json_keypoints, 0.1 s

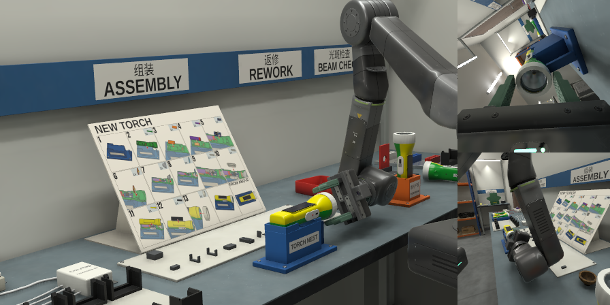R 366 166 885, -35 94 1, -39 -14 -91, 61. Base. Camera -784 1014 1240, 87 -47 -16, -48 -88 -4
{"arm": {"points": [408.3, 53.5, 884.0, 382.2, 171.6, 921.7, 350.3, 160.2, 847.9]}, "base": [0.0, 0.0, 0.000]}

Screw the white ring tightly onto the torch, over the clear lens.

{"arm": {"points": [407.6, 55.1, 883.7, 383.6, 173.9, 925.3, 348.0, 161.3, 843.6]}}
